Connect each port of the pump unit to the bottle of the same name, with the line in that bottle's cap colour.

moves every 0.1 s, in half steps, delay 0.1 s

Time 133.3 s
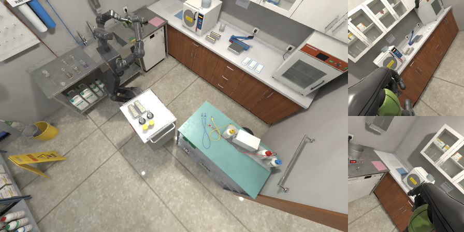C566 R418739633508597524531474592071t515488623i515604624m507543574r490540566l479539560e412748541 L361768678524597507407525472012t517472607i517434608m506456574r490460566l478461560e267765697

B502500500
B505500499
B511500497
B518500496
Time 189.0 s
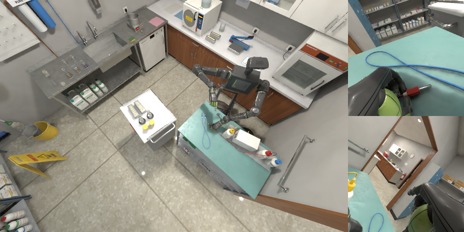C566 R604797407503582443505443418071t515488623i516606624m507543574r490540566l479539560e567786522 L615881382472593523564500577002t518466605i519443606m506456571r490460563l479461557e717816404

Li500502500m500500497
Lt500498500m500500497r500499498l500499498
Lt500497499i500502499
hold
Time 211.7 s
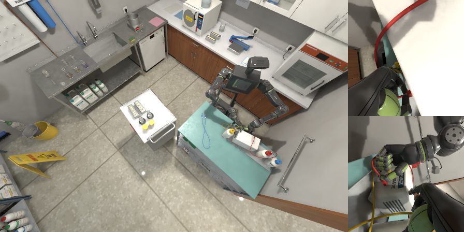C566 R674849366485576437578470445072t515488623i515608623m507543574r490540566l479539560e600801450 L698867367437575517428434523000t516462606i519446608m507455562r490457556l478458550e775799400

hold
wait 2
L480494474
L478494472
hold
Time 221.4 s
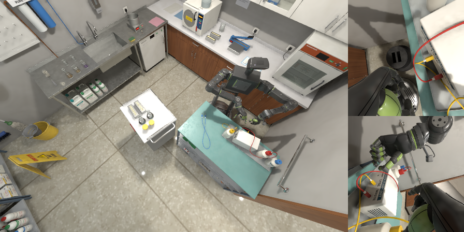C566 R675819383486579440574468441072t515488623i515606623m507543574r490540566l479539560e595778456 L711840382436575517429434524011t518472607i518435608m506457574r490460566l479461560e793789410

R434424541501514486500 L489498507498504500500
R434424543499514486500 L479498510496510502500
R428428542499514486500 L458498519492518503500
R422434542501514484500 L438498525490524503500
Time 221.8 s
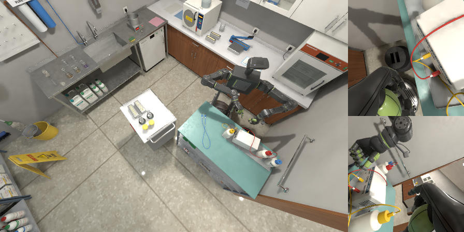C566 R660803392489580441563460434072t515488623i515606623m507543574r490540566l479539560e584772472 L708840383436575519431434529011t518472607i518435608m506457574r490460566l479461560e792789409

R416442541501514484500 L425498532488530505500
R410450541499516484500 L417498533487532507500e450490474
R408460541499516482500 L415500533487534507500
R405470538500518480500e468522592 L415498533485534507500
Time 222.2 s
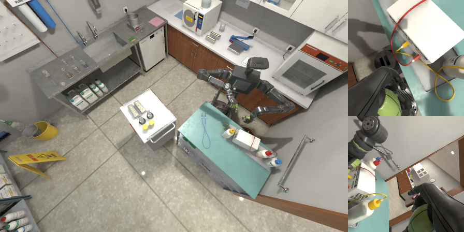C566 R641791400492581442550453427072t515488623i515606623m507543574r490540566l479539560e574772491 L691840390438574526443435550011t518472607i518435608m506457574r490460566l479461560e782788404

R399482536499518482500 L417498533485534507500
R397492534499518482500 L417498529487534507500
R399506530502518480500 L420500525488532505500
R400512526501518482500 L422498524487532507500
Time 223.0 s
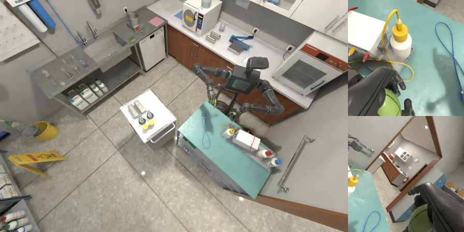C566 R596793412501582443514443419072t515488623i515606623m507543574r490540566l479539560e567789527 L658840401450576541484445582011t518472607i518435608m506457574r490460566l479461560e755788396

R443516515501510490500 L465498507487532507500e480500498
R467508507500506494500 L465498507487534507500e478504498
R488502503 L467498507487534507500e480508498
L467498507487532507500e474506500
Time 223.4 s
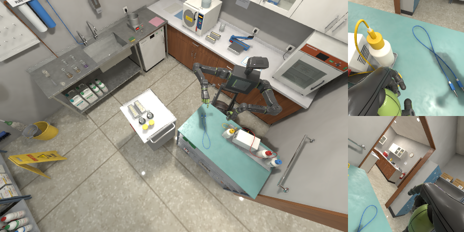C566 R584796415504582443505443418072t515488623i515606623m507543574r490540566l479539560e568792533 L650840402457578545509454588011t518472607i518435608m506457574r490460566l479461560e750789396

L465498507487532507500e474508500
L465496509487534507500e476506500
L465498507485534507500
L467498507485532507500
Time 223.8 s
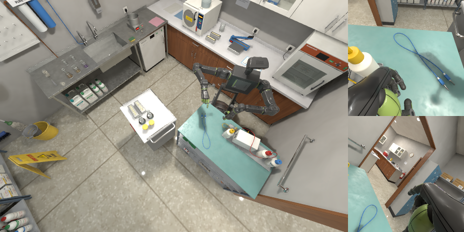C566 R584797415504582443505443418072t515488623i515606623m507543574r490540566l479539560e568792534 L642841404465581548534464587011t518472607i518435608m506457574r490460566l479461560e744790396

L467498507487532507500
L467496505487534507500
L465496507487534507500
L463498507487532507500
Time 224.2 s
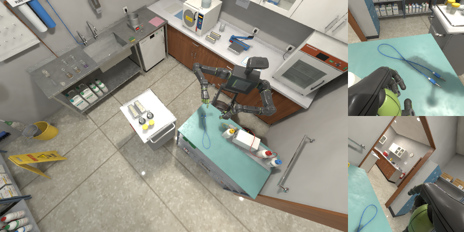C566 R584797415503582443505443418072t515488623i515606623m507543574r490540566l479539560e568792534 L634841405474584547557474578011t518472607i518435608m506457574r490460566l479461560e738792396

L463498507485534507500
L465498507485534507500
L463496507487534507500
L463496507487532507500
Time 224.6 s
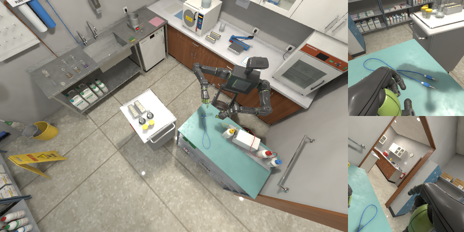C566 R584797415503582443505443418072t515488623i515606623m507543574r490540566l479539560e568792534 L625841406481588544576485563011t518472607i518435608m506457574r490460566l479461560e731795397

L463498507485532507500
L463498507485534507500
L465498507487534507500
L467500507487534507500
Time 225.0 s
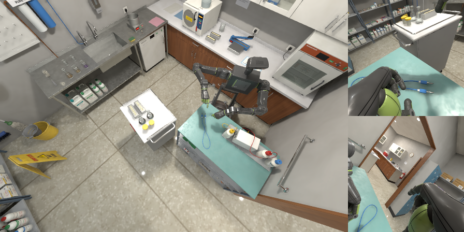C566 R584797415503582443505443418072t515488623i515606623m507543574r490540566l479539560e568792534 L617841407488591539590494542011t518472607i518435608m506457574r490460566l479461560e722798399

L469502505485534507500
L471504506485532507500
L473508506488532505500
L473512506488532505500e454502524
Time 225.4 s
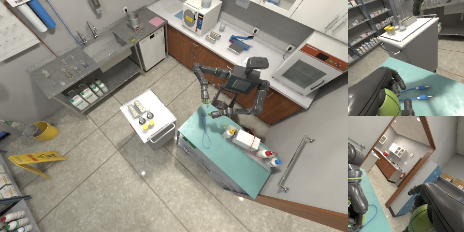C566 R584797415503582443505443418072t515488623i515606623m507543574r490540566l479539560e568792534 L610842407493594532598501518011t518472607i518435608m506457574r490460566l479461560e713802403

L469528505490528505500e454500528
L470536503492520505500
L482524502
L496506502498502502500
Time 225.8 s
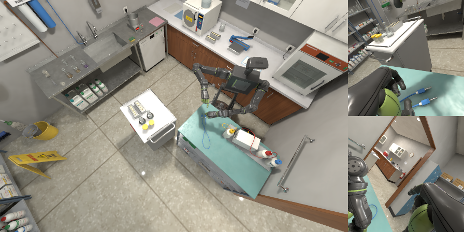C566 R584797415503582443505443418072t515488623i515606623m507543574r490540566l479539560e568793533 L603849408495596527600505500011t518472607i518435608m506457574r490460566l479461560e703804409

hold
hold
hold
R502498502
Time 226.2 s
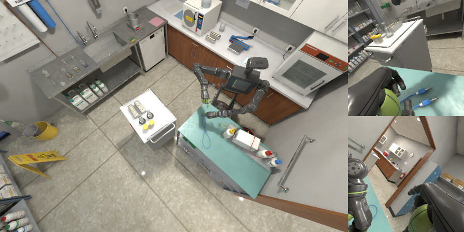C566 R584797415503582443505443418072t515488623i515606623m507543574r490540566l479539560e568793533 L602849408495596526600506500011t518472607i518435608m506457574r490460566l479461560e703804410

L504498500
L506498500
hold
hold
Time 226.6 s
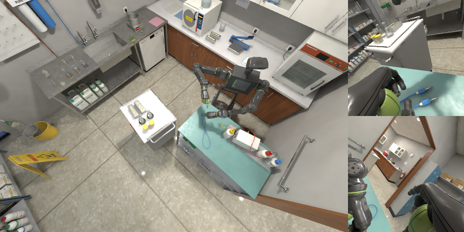C566 R584797415504582443505443418072t515488623i515606623m507543574r490540566l479539560e568793533 L603849408495596526600506500011t518472607i518435608m506457574r490460566l479461560e703804409

hold
hold
L496532502
L488566501
L490560499
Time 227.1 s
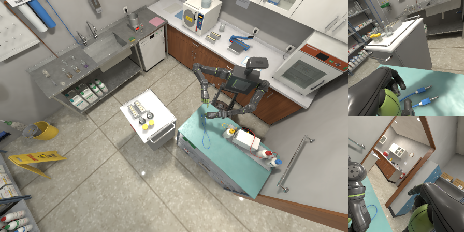C566 R584797415503582443505443418072t515488623i515606623m507543574r490540566l479539560e568793533 L602855408495596526600506500011t518472607i518435608m506457574r490460566l479461560e702806410

L498534500
L502514500
L504502502
hold
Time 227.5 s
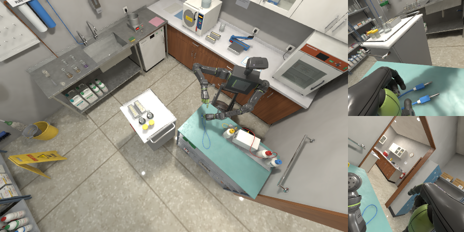C566 R584797415504582443505443418072t515488623i515606623m507543574r490540566l479539560e568793533 L600862407495596526600506500011t518472607i518435608m506457574r490460566l479461560e699812413

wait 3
R504498500
R508498499
hold
hold
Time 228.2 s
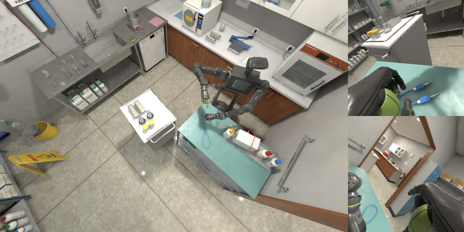C566 R585797414504582443505443418072t515488623i515606623m507543574r490540566l479539560e568793533 L600862407495596526600506500011t518472607i518435608m506457574r490460566l479461560e699812413

hold
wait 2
L504506504
L503516506
L503534512500498500500
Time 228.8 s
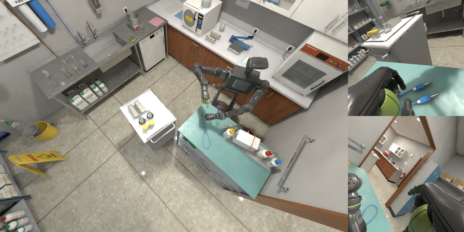C566 R585797414504582443505443418072t515488623i515606623m507543574r490540566l479539560e568793533 L600863408495596526600506500011t518472607i518435608m506457574r490460566l479461560e699812413

L505548516
L504554518500498500500e497524512
L505552514
L503538510498498500500
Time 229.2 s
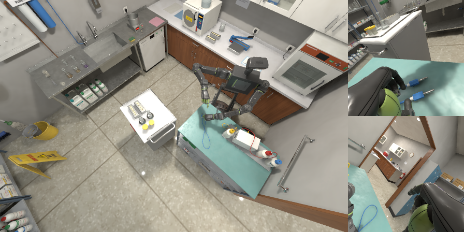C566 R585797414504582443505443418072t515488623i515606623m507543574r490540566l479539560e568792533 L601873410495596526600505501011t518472607i518435608m506457574r490460566l479461560e699817415

L504524504
L502512502
L504510500
L504506502
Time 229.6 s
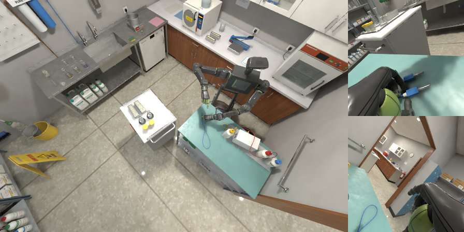C566 R585797414504582443505443418072t515488623i515606623m507543574r490540566l479539560e568792533 L601880411495597525600505502011t518472607i518435608m506457574r490460566l479461560e699820416

L502502502
hold
Lt499500500
hold
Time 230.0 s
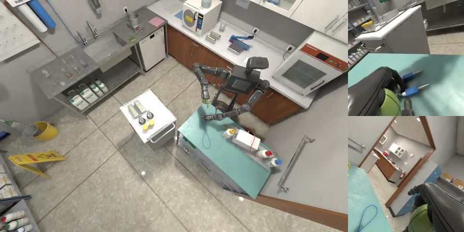C566 R585797414503582443505443418072t515488623i515606623m507543574r490540566l479539560e568792533 L601881411495597525600505502011t518472606i518435608m506457574r490460566l479461560e698821417

hold
hold
Lt499500501
L504500500
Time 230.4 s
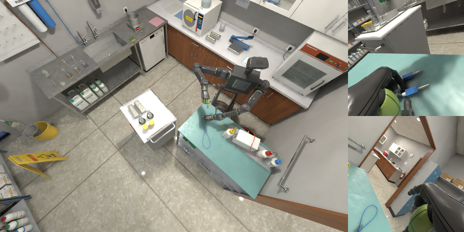C566 R585797414504582443505443418072t515488623i515606623m507543574r490540566l479539560e568792533 L601881412495597525600505502011t518472606i518435608m506457574r490460566l479461560e698821417

L504496500
L504494498
Lt499501501
L502496498
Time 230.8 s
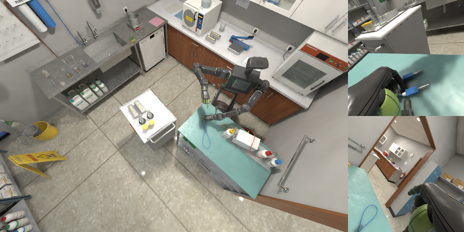C566 R585797414504582443505443418072t515488623i515606623m507543574r490540566l479539560e568792533 L601881411495597525600505502011t517471606i518435608m506457574r490460566l479461560e699821417

L502500500t501500500
L504502502
L504502502
hold
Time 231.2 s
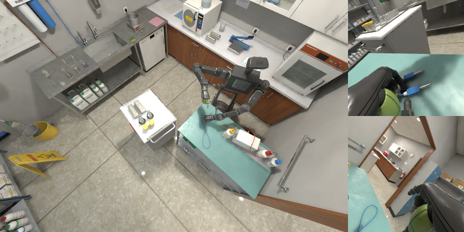C566 R585797414503582443505443418072t515488623i515606623m507543574r490540566l479539560e568792533 L601881411495597525600505502011t517471606i518435608m506457574r490460566l479461560e698821417

hold
hold
hold
Lt500495500i500505500
L504498504
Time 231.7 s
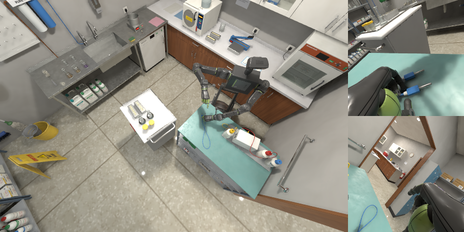C566 R585797414504582443505443418072t515488623i515606623m507543574r490540566l479539560e568792533 L601881411495597525600505502011t518471606i518435608m506457574r490460566l479461560e698821417

Li501505500
Li501505500
Lt500499500i501505500
Lt500498500i500505500
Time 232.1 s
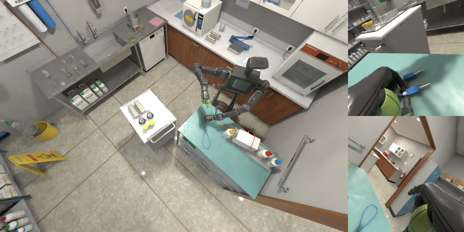C566 R585797414504582443505443418072t515488623i515606623m507543574r490540566l479539560e568792533 L601881411495597525600505502002t518466606i519441608m506457574r490460566l479461560e699821417

Lt500497500i500505500
Lt499500500i500501500
Lt500499499i500502498r500500499
Lt500497498i501504497m500500497r500500497l501499498
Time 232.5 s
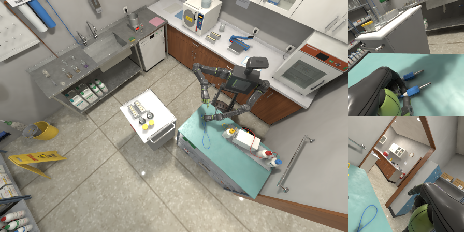C566 R585797414503582443505443418072t515488623i515606623m507543574r490540566l479539560e568792533 L601881411495597525600505502000t517466606i519444608m506457574r490460566l479461560e699821417

Lt501495497i501505497
Lm500500497r500500497l501500497
Lt501494497i501506497m500500497r500500497l500500497
Li501506498m500500497
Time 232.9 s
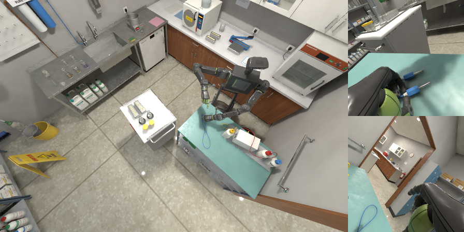C566 R585797414504582443505443418072t515488623i515606623m507543574r490540566l479539560e568792533 L601881411495597525600505502000t518465606i519446607m506457570r490460563l479461557e699821417

Lm500500497r500500497l500500498
Lt500493497m500500497r500500497l500499498
hold
Lm500500497r499499497l500499498
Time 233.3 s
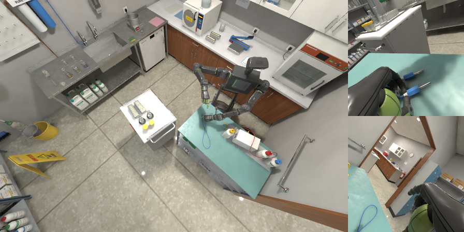C566 R585797414504582443505443418072t515488623i515606623m507543574r490540566l479539560e568792533 L601881411495597525600505502000t518465606i519446607m506457566r491460559l479460554e699821417

hold
hold
Li501506497m500499499r500499499l500499499
hold
hold
Lm500499499r500498499l500500499
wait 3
